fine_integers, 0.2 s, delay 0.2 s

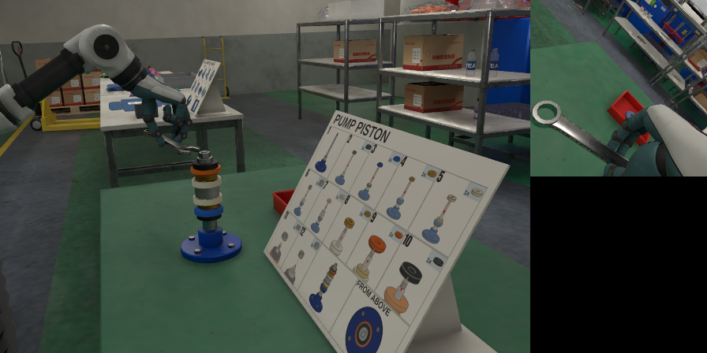R 544 -330 1004, 5 -1 -100, 99 13 5, 14, tips 15 31 124, 24 60 125, 7 60 125, -10 43 56, -22 42 51. Base. Camera 333 -1316 1209, 38 88 -29, 91 -40 -4
54366,-33029,100364,20450,23305,430,1422,1513,3087,12410,2390,5980,12533,675,6037,12534,-1022,4286,5557,-2195,4191,5079,0,0,0

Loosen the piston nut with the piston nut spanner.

54811,-33762,100231,20568,23073,349,13,1762,5603,11493,2183,4796,12115,560,4712,11911,-1035,4310,5519,-2156,4188,5084,12,-2,4
